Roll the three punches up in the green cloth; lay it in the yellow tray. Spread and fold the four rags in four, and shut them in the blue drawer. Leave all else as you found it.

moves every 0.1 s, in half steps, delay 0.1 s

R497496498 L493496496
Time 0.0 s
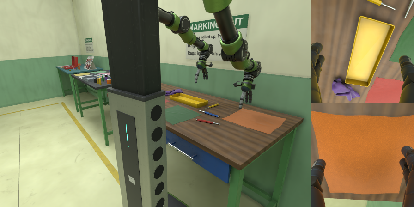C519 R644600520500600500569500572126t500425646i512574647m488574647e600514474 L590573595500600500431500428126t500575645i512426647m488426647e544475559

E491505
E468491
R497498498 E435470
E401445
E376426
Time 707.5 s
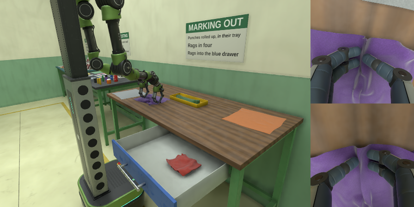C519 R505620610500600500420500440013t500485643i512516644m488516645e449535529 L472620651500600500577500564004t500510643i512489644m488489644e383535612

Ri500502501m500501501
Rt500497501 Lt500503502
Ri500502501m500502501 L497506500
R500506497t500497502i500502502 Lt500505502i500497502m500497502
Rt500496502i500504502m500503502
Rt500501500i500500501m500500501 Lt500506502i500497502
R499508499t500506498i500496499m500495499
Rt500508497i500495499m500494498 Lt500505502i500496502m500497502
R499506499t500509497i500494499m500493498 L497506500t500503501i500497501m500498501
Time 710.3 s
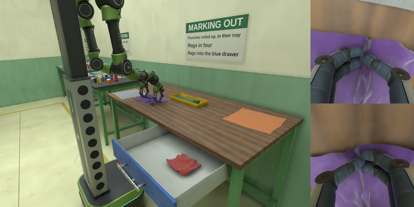C519 R505620610500600501420500440000t500495642i512507644m488506644e449535530 L473620652500600500577500564000t500508643i512492645m488492645e383535612

hold
R500506497
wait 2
R500502497 L499502501
R500498497 L499498501
R498492496 L499492501
R497484497 L499484499
R497476497i500489495 L500474500i500513494
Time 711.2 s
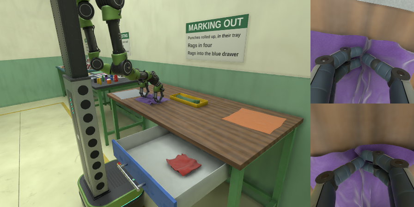C519 R505619610500600500420500440000t500495642i512506644m488506644e449535530 L473619652500600500577501564000t500508643i512492645m488492645e383535612

R499466499m500488495 L501466499
R501462501 L504462501
R503458503 L507460501
R503464503t500514492 L509464502
R501470501 L507470504
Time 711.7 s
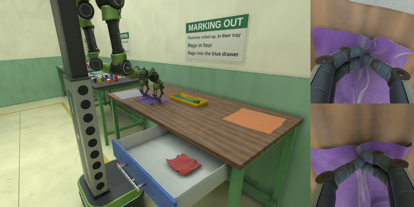C519 R506612611500600500420500440000t500495642i512506644m488506644e448535528 L474612652500600500577500564000t500508643i512492645m488492645e382535611

R501480501 L504480501
hold
hold
R499498499
hold
hold
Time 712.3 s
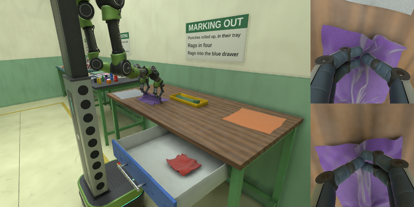C519 R506610611500600500420500440000t500495642i512506644m488506644e448535528 L475609653500600500577500564000t500508643i512492645m488492645e382535612

R503490500 L504488501
R507476501 L509478502
R514458505 L516460506
R519446506 L520448507
R522438509 L525440509
R523434510 L526436507
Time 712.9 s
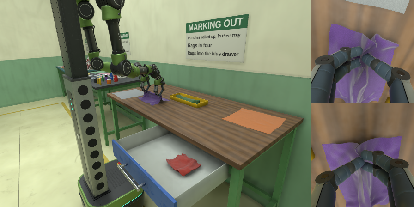C519 R508603612500600500420500440000t500495642i512506644m488506644e449535529 L477603654500600500577500564000t500508643i512492645m488492645e384535612

R526434510 L527436508
R528434511 L529436510500498500500
R530436511 L530436511500496500500
R530438511 L530438511
R528444511 L529446510500496500500
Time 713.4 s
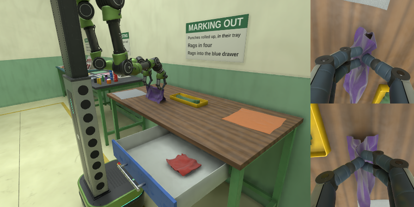C519 R514591614500600500420500440000t500495642i512506644m488506644e452534532 L483591656500600500576500565000t500508643i512492645m488492645e389534614

R523458507 L522456509
R514472505 L513472504
L506484503500498500500
hold
hold
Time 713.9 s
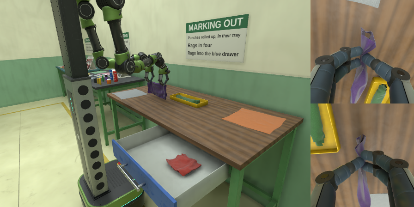C519 R518584616500600500420500440000t500495642i512506644m488506644e454534535 L487584657500600500575501566000t500508643i512492645m488492645e393534616

hold
hold
hold
hold
hold
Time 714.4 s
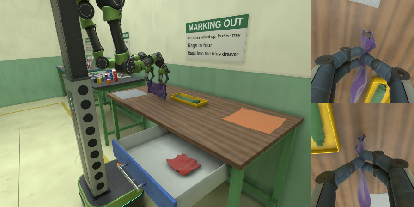C519 R518584616500600500420500440000t500495642i512506644m488506644e454534535 L487584658500600500575501567000t500508643i512492645m488492645e393534616

hold
hold
R491504495 L493504493501500499500
R484510488503500497500 L484512488503500497500
R472520480505500494500 L472522480505500494500
R465528474505500491500 L465530474507500490500
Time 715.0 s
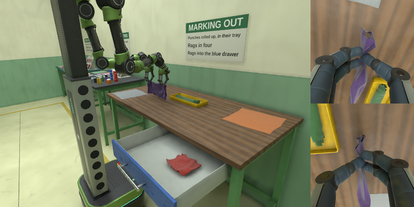C519 R517585615500600501420501440000t500495642i512506644m488506644e452534532 L486585657500600500575499567000t500508643i512492645m488492645e390534614

R457532470507500490500 L459534468508500488500
R454536467508500488500 L456536468509500487500
R454536467509500487500 L454536467509500487500
R454538467509500487500 L454536467509500487500
R456538468511500488500 L456536468509502487500
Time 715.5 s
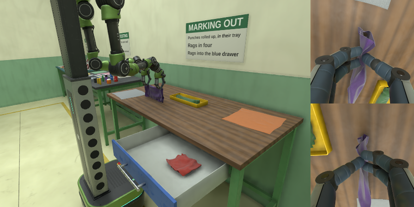C519 R509592609508600506420510441000t500495642i512506644m488506644e444535521 L478592651508599506574490566000t500508643i512492645m488492645e377535610

R456540468512500487500 L456538468509502487500
R456540468511500485500 L456540468511500485500
R456540468512500484500 L456540468512500484500
R456540468512500484500 L457540470512500484500
R456542468512500484500 L457542470513500482500
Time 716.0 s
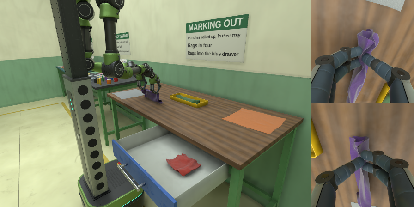C519 R501600603518598513421522442000t500495642i512506644m488506644e438534509 L470600645518597513573478565000t500508643i512492645m488492645e363534607

R456544468513500482500 L457544470512500481500
R459544468515500481500 L457544470513500479500
R459546471517500478500 L459544471514500478500
R459546471517498478500 L462546471516500476500
R459548471516498476500 L462546471516500476500
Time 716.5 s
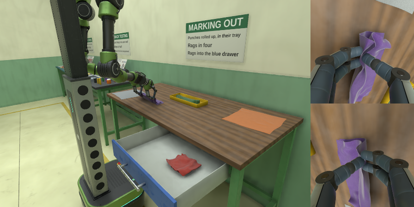C519 R493609597530593522425537445000t500495642i512506644m488506644e437532498 L462609640530593523569463563000t500508643i512492645m488492645e353532608

R460546472517498478500 L463546472517502475500
R468540476516500479500 L468538476514502478500
R473530482515500484500 L475530480512502481500
R484516491509500490500
L493508493
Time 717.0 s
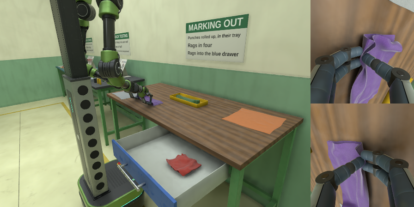C519 R487617592542585531432553450000t500495642i512506644m488506644e441531495 L456617635543585531563447557000t500508643i512492644m488492645e350531612

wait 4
Lt500485492
Rt500512494i500491496m500490496 Lt500486493i500511495m500511495
Rt500509496i500493497m500493497 Lt500488494i500509496m500510496
R499498499t500507497i500495498m500494498 L499498499t500489495i500508497m500509497
R497496497t500504499i500497499m500497499 L497496497t500493497i500505498m500506498
Rt500495502i500504501m500504501 Lt500502501i500498501m500498501
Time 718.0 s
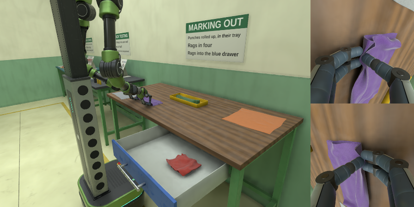C519 R486617592543584532432554450000t500495642i512507645m488506645e441531495 L456617634544584532562446557000t500507643i512492645m488492645e349531612

R497496497t500490503i500508502m500508502 L497494497t500508503i500493502m500493502
R497496497t500489503i500508502m500508502 L497494497t500510503i500491502m500492502
R497494497t500489502i500509501m500509501 L497494497t500511502i500491501m500491501
R497494497t500495501i500505501m500505501 L497496497t500505500i500495500m500495500
R494494495t500495500i500505500m500505500 L496494496t500504500i500496500m500496500
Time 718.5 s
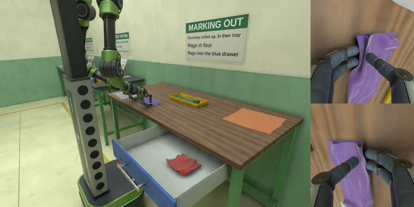C519 R486616592543584533432554450015t500483646i512516646m488516647e441531494 L455616634544584532562446557017t500518646i512484646m488484647e349530613

R491492495t500497500m500504500 L493492493t500503500i500496500m500496500
R487490491t500497500i500503500 L488490492m500497500
R485488489t500497500i500503500m500503500 L485488489t500503500i500497500m500497500
R484486488 L482486490
R482486487i500502500m500502500 L482486487
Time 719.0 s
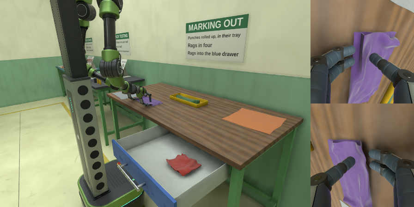C519 R484614590543584532432554450025t500478646i512520647m488520647e443530491 L453615633544584532562446557026t500522646i512479646m488479647e346530614

R484486488t500499500 L484486488t500501500m500499500
R485488489 L485488489
hold
R494496497
hold
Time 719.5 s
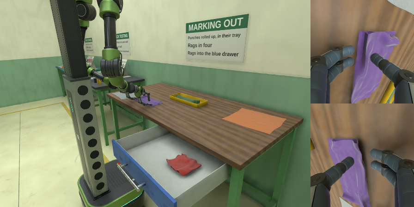C519 R481612589543584533432554450028t500477646i512522647m488522647e444529489 L450612631544584532562446557028t500523646i512478646m488478647e344528617

hold
hold
R506492503496500504500 L504490504497500506500
R512480508491500510500 L512480508492500512500i500499500
R524468516485500519500 L521466513487500521500
R532460521482500527500t500497500i500503500m500503500 L531458520482500527500t500503500i500497500m500497500
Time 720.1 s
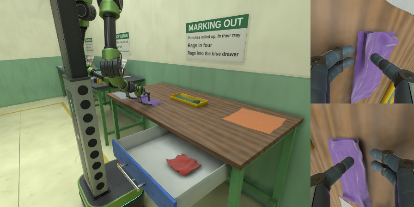C519 R482611589541586530431550449028t500477646i512522647m488522647e442529489 L451611631541586530564449558028t500523646i512478646m488478647e343528614

R545462524479500529500 L541460523479502532500
R552468525479500532500t500497500i500503500m500503500 L550470526478506534500t500504500i500496500m500496500
R558478525476498532500t500496500i500504500m500504500 L555480525478508534500t500504500i500496500m500496500
R561486525476498532500 L557486527478510534500i500496500m500496500
R561490525476498532500t500495500i500505500m500505500 L560490526478510534500t500505500i500495500m500495500
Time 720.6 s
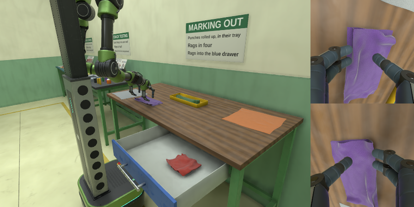C519 R490605593522596516422527443036t500473646i512526647m488526647e435532499 L459605636521596516573473563037t500528646i512474647m488474647e354532607

R559492524478498534500t500497500m500503500 L558492525476510532500
R549494520480498528500t500496500i500504500m500504500 L549494520480510528500t500504500i500496500m500496500
R538494515484498524500i500503500 L538494515483508522500
R522496509 L522496509489506515500
hold
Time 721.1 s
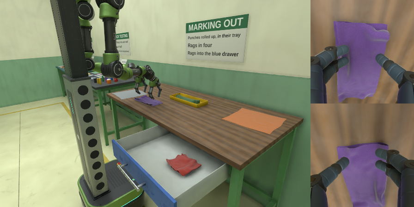C519 R501604597502600502420503441046t500468646i512531647m488531647e440535514 L469604640503600502580497560047t500533646i512468647m488468647e371535608

R501498499497500503500
hold
R499498499 L499498499
hold
hold
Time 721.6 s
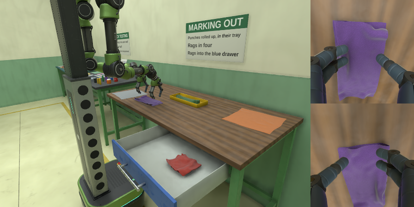C519 R501604597500600500420500440047t500467646i512532647m488532647e440535516 L469604641500600500580500560048t500533646i512468647m488468647e373535609

B500505500
B500514500
B500524499
B499534499
B499543499
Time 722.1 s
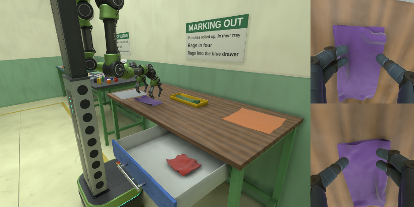C519 R498604602500600501420500441047t500467646i512532647m488532647e435535523 L466604645500600501580500559048t500533646i512468647m488468647e367535616

B499550499
B500555498
B500560498
B500563498
B499565498
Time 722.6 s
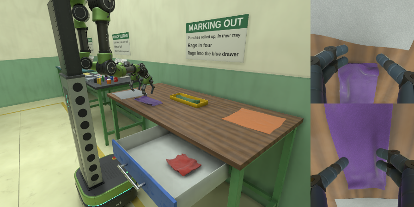C519 R482604623500600500419500441047t500467646i512532647m488532647e420535541 L450604666500600500581500559048t500533646i512468647m488468647e353535634

B499565498
B499564499
B499561499
B499556499
B500550498
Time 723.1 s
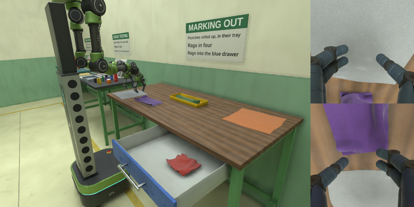C519 R459604652500600500419500441047t500467646i512532647m488532647e396535573 L428604696501600500581500559048t500533646i512468647m488468647e329535667

B500542499
B500534499
B499525499
B500516499
hold
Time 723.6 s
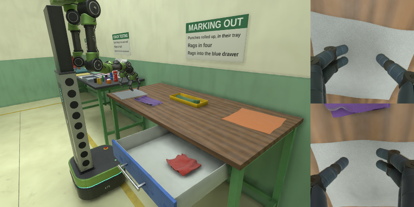C519 R448604667500600500419500442047t500467646i512532647m488532647e385535586 L417604711501600500581500558048t500533646i512468647m488468647e319535680

hold
hold
hold
hold
hold
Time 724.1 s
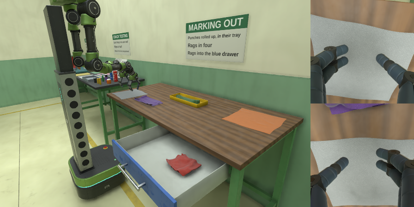C519 R448604667500600500419500442047t500467646i512532647m488532647e386535586 L417604710500600500581500558048t500533646i512468647m488468647e319535680

hold
hold
hold
hold
R498510499500502500500t500499500m500501500 L500510500
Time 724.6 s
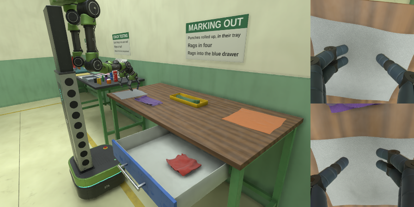C519 R448604667500600500419500442047t500467646i512532647m488532647e386535586 L417604711500600500581500558048t500533646i512468647m488468647e319535680

R496522499t500498500i500502500m500502500 L499522504500502500500t500502500i500499500m500498500
R494540500500506500500 L498540511500504500500
R492552501500508500500m500502500 L498552514500506500500i500498500
R492556501 L498556514500506500500
R493552499500506500500 L501552511
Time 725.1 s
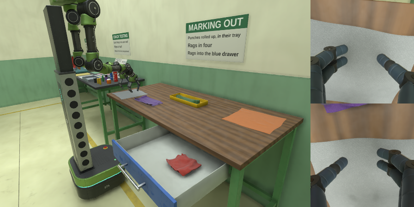C519 R447610667500600500417500444050t500466646i512533647m488533647e386535587 L417610712500600500583500556051t500535646i512467647m488467647e321535681

R496542499 L500540506500504500500
R496532499 L500530503
R497522500 L497522500
R498514499 L497514500
L497508500
